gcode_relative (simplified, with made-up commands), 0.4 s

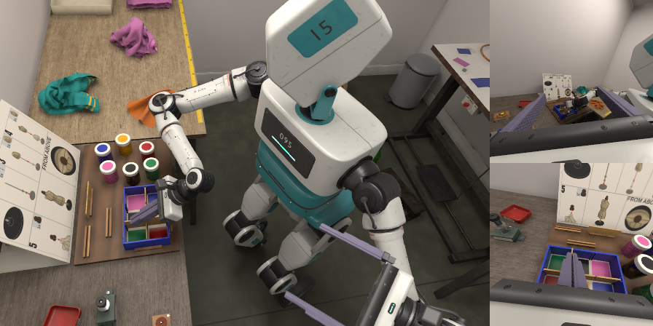R 540 -146 71, 68 -30 -67, -40 -91 0, 2. L 352 296 424, 39 -92 -7, -83 -39 40, 128. Base. Camera 646 393 1042, -42 -45 -79, -81 57 10

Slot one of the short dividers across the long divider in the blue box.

T1 G91 G1 X0.0 Y0.0 Z-10.1 A0.0 B0.0 C0.0 S0.0
